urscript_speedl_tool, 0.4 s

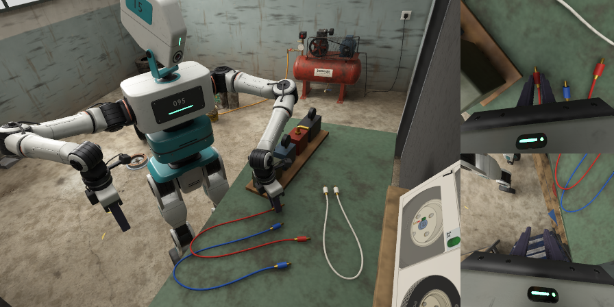R -401 656 572, 2 100 2, 59 1 -81, 34. L 83 836 749, 19 98 8, 40 0 -92, 16. Base. Camera 853, -7 60 80, 99 11 0

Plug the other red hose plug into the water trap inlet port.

speedl(in_tool([0.000, 0.000, 0.000, 0.00, 0.00, 0.00]), a=5) # right
rq_move(187) # right
speedl(in_tool([-0.033, -0.080, -0.159, -0.01, -0.01, 0.13]), a=5) # left
rq_move(255) # left
set_base([0.000, 0.000, 0.000])
